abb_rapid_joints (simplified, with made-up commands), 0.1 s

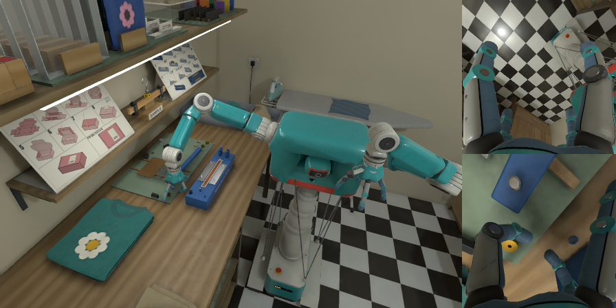R joints -39 111 11 94 -68 59 97, 312 -619 846, 0 1 -100, 18 98 1, 26, tips 0 -20 111, 95 0 110, 0 20 111, -96 0 108. L joints 106 47 -52 94 -66 115 -11, 399 131 1164, 1 0 -100, 0 -100 0, 126, tips 0 73 123, 73 0 123, 0 -73 123, -73 0 123. Torso joints 385. Base. Camera 1164 -93 1773, -78 -23 -58, -31 95 4
T_ROB_R: MoveAbsJ [-38.8,111.3,11.0,94.3,-68.4,59.1,96.7], v10, fine, tool0;
T_ROB_R: g_MoveTo 26.4;
T_ROB_R: Set_thumb [0.0,-20.2,111.3];
T_ROB_R: Set_index [94.8,0.0,109.8];
T_ROB_R: Set_middle [0.0,19.6,111.1];
T_ROB_R: Set_ring [-95.9,0.0,108.5];
T_ROB_L: MoveAbsJ [106.2,47.1,-52.2,94.0,-66.4,115.5,-11.0], v10, fine, tool0;
T_ROB_L: g_MoveTo 126.1;
T_ROB_L: Set_thumb [0.0,72.7,123.1];
T_ROB_L: Set_index [72.8,0.0,123.1];
T_ROB_L: Set_middle [0.0,-72.8,123.1];
T_ROB_L: Set_ring [-72.8,0.0,123.1];
Set_torso [384.5];
Set_base [0.0,0.0,0.0];

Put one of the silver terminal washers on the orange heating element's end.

T_ROB_R: MoveAbsJ [-39.7,114.4,7.9,94.1,-64.8,55.0,95.1], v150, fine, tool0;
T_ROB_R: g_MoveTo 25.9;
T_ROB_R: Set_thumb [0.0,-20.1,111.3];
T_ROB_R: Set_index [96.9,0.0,107.8];
T_ROB_R: Set_middle [0.0,19.4,111.4];
T_ROB_R: Set_ring [-96.1,0.0,108.1];
T_ROB_L: MoveAbsJ [106.1,47.0,-52.3,94.1,-66.4,115.4,-11.0], v10, fine, tool0;
